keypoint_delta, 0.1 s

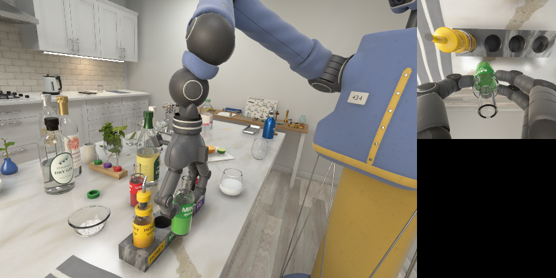R -31 293 420, 1 100 2, 46 -2 89, 36, tips 0 -33 159, 15 25 160, -15 26 160. Base. Camera 423, 3 29 96, 100 -9 0

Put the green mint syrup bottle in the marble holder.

R488487513516501511483501493t500519491i500484493m500483493 B500500500
